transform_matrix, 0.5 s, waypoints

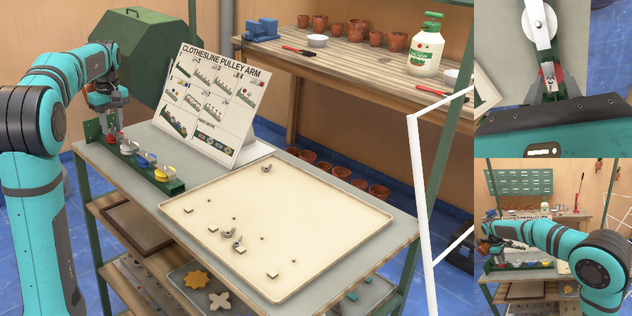R 423 511 75, 0 0 -100, -99 -13 0, 39. Camera -21 -685 667, 53 69 -49, 80 -61 2
matrix: 0.126 -0.992 0.000 0.423 -0.992 -0.126 0.000 0.511 0.000 0.000 -1.000 0.075; gripper: 0.039

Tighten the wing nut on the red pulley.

matrix: 0.217 -0.976 0.000 0.388 -0.976 -0.217 0.001 0.503 -0.001 0.000 -1.000 0.076
